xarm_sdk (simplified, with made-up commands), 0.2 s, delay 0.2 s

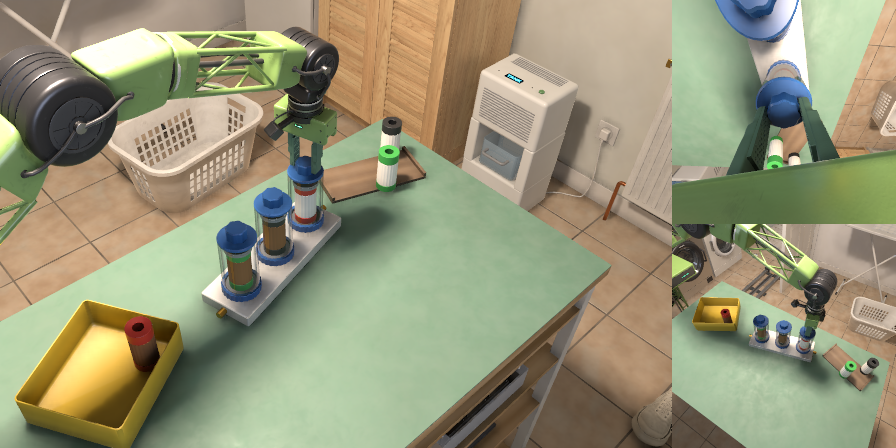R 1098 67 180, 0 0 -100, -31 95 0, 38. Base. Camera 409 -748 1054, 50 52 -69, 74 -67 3
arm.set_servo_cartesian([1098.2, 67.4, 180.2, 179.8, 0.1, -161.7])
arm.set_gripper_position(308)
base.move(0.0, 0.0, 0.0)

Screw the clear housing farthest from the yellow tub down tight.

arm.set_servo_cartesian([1098.2, 67.7, 180.2, 180.2, 0.1, -199.0])
arm.set_gripper_position(229)
